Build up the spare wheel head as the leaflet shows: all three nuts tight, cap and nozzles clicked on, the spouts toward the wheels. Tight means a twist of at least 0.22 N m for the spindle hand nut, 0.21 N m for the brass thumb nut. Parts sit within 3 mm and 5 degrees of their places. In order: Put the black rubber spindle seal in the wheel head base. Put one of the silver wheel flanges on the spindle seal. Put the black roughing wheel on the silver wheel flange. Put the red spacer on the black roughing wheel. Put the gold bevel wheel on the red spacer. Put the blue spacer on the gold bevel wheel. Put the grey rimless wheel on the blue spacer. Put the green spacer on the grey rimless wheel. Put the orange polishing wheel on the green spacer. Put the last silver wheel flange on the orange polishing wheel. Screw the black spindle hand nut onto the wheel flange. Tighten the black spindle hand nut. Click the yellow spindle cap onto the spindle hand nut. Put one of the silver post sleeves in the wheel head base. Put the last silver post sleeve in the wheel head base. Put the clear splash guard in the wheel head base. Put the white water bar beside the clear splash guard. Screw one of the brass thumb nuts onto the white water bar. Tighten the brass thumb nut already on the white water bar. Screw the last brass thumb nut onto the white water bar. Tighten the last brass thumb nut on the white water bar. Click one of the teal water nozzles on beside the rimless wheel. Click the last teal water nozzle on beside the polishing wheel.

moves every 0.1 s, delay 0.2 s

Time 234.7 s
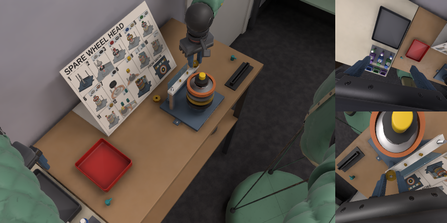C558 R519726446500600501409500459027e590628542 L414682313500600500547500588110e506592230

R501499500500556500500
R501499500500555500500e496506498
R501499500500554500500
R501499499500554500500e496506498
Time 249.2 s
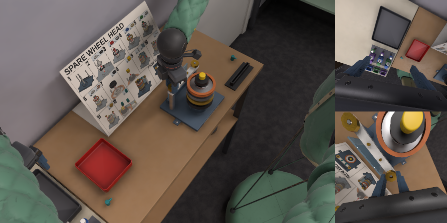C558 R498726418500600500553500415028e562639523 L414682313500600500547500588110e506591230

R502499500500554500500
R502499500500556500500
R502499500500555500500
R502499500500555500500e497507498
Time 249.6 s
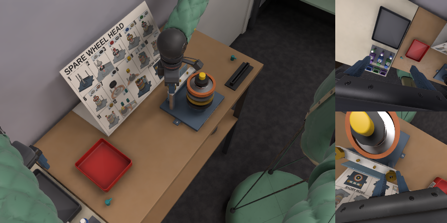C558 R498726418500600500491500400027e562640523 L414681313500600500547500588110e505590230

R502499499500555500500
R502499499500555500500
R501499499500556500500
R501499499500554500500e497509497
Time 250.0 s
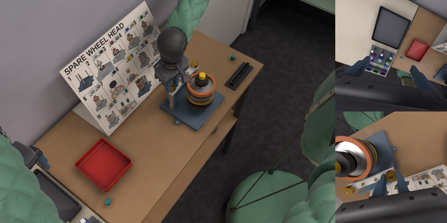C558 R498726418500600500421500439027e563642523 L414682313500600500547500588110e505591230

R501499499500554500500
R501499499500556500500
R501499499500555500500e497508497
R501499499500555500500
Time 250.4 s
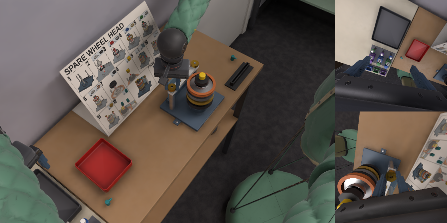C558 R498726418500600500402500519027e563645524 L415681313500600500547500588110e505591230

R500499499500554500500
R500499499500556501500
R500499499500556501500e499510499
R500499500500555501500
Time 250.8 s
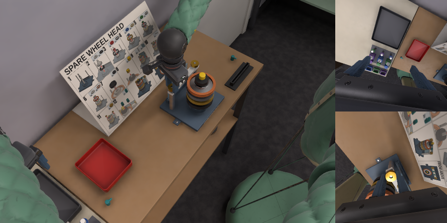C558 R498726418501600500447500585027e563648524 L414682313500600500547500588110e505591230

R500499500500555501500
R500499500500554501500e499510498
R500499500500554501500
R500499500500555500500
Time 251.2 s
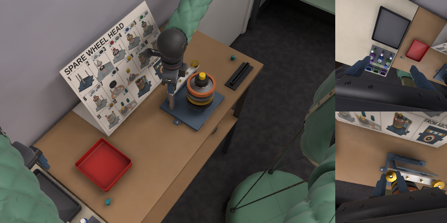C558 R498726418501600500528500596027e564652524 L414682313500600500547500588110e505591230

R500499500500556500500e498510497
R500499500501556500500
R500499500501549500500
R501499501500535500500
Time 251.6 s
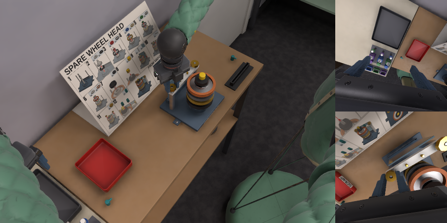C558 R498726418500600499590500544027e565655525 L414682313500600500547500588110e505591230

R501499501500520500515
R501499501500509500500
hold
hold
